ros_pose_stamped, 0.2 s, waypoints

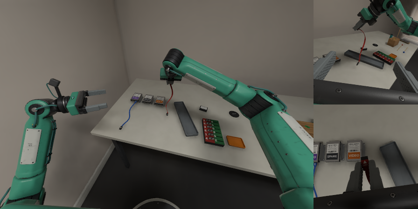R 714 -47 257, 59 -3 -80, -6 -100 -1, 13. L 505 262 284, 44 -90 -7, -90 -44 4, 110. Camera 140 6 567, 76 3 -65, 5 -100 0
right_pose: {position: {x: 0.7139, y: -0.0475, z: 0.2571}, orientation: {x: 0.949, y: -0.029, z: 0.313, w: 0.005}}
right_gripper: {position: 0.0130}
left_pose: {position: {x: 0.5050, y: 0.2623, z: 0.2843}, orientation: {x: 0.628, y: -0.375, z: 0.571, w: 0.373}}
left_gripper: {position: 0.1100}

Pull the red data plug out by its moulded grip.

right_pose: {position: {x: 0.7107, y: -0.0867, z: 0.2684}, orientation: {x: 0.950, y: 0.009, z: 0.311, w: -0.006}}
right_gripper: {position: 0.0000}
left_pose: {position: {x: 0.5054, y: 0.2623, z: 0.2845}, orientation: {x: 0.628, y: -0.376, z: 0.571, w: 0.372}}
